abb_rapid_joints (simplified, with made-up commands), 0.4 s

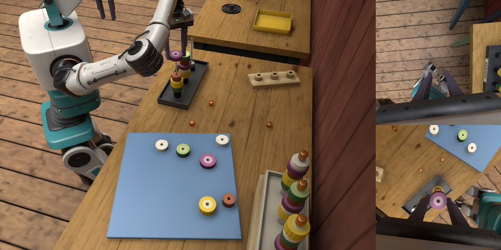R joints 124 39 -96 90 -63 106 -33, 445 -201 228, 0 -1 -100, -100 7 0, 54. L joints 139 50 -93 121 -45 103 -54, 283 193 239, 1 0 -100, 79 -62 1, 40. Torso joints 380. Base. Camera 76 -1103 870, 29 62 -73, 91 -42 0
T_ROB_R: MoveAbsJ [124.4,38.8,-95.9,90.0,-63.0,105.9,-32.5], v10, fine, tool0;
T_ROB_R: g_MoveTo 54.4;
T_ROB_L: MoveAbsJ [139.4,50.4,-93.5,120.6,-45.4,102.8,-53.7], v10, fine, tool0;
T_ROB_L: g_MoveTo 40.3;
Set_torso [379.7];
Set_base [0.0,0.0,0.0];

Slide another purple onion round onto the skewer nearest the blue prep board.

T_ROB_R: MoveAbsJ [123.2,39.2,-96.1,91.3,-63.8,104.2,-32.1], v40, fine, tool0;
T_ROB_R: g_MoveTo 52.3;
T_ROB_L: MoveAbsJ [139.4,50.5,-93.4,120.6,-45.3,102.8,-53.8], v10, fine, tool0;
